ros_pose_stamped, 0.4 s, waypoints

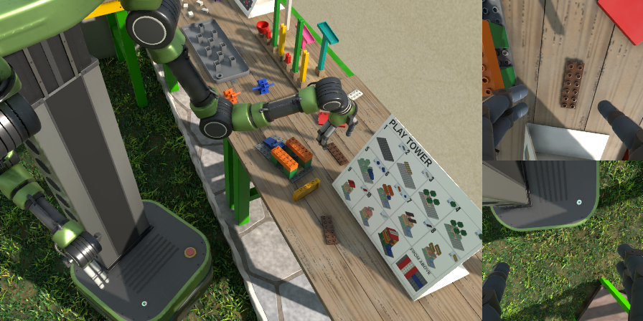R 73 -221 615, 0 0 -100, 100 0 0, 126, tips 0 -75 146, 12 74 147, -12 74 147. L 500 531 848, -1 -2 -100, 42 91 -2, 85, tips 0 52 146, 12 -50 147, -12 -50 146. Base. Camera 823 -417 1942, -37 50 -79, 80 60 0
right_pose: {position: {x: 0.0729, y: -0.2214, z: 0.6146}, orientation: {x: -0.707, y: -0.707, z: 0.000, w: 0.001}}
right_gripper: {position: 0.1261}
right_thumb: {thumb_x: 0.0000, thumb_y: -0.0749, thumb_z: 0.1456}
right_index: {index_x: 0.0115, index_y: 0.0737, index_z: 0.1467}
right_middle: {middle_x: -0.0115, middle_y: 0.0737, middle_z: 0.1467}
left_pose: {position: {x: 0.4997, y: 0.5313, z: 0.8476}, orientation: {x: -0.215, y: -0.977, z: 0.008, w: 0.001}}
left_gripper: {position: 0.0850}
left_thumb: {thumb_x: 0.0000, thumb_y: 0.0522, thumb_z: 0.1457}
left_index: {index_x: 0.0115, index_y: -0.0502, index_z: 0.1468}
left_middle: {middle_x: -0.0115, middle_y: -0.0496, middle_z: 0.1465}
base: {forward: 0.0000, left: 0.0000, turn_left: 0.000}

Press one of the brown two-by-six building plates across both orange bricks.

right_pose: {position: {x: 0.0728, y: -0.2215, z: 0.6145}, orientation: {x: -0.707, y: -0.707, z: 0.000, w: 0.001}}
right_index: {index_x: 0.0115, index_y: 0.0736, index_z: 0.1468}
right_middle: {middle_x: -0.0115, middle_y: 0.0736, middle_z: 0.1467}
left_pose: {position: {x: 0.5129, y: 0.5449, z: 0.8199}, orientation: {x: -0.237, y: -0.972, z: 0.001, w: -0.001}}
left_gripper: {position: 0.0723}
left_thumb: {thumb_x: 0.0000, thumb_y: 0.0467, thumb_z: 0.1456}
left_index: {index_x: 0.0115, index_y: -0.0468, index_z: 0.1468}
left_middle: {middle_x: -0.0115, middle_y: -0.0453, middle_z: 0.1465}
base: {forward: 0.0001, left: 0.0001, turn_left: 0.000}
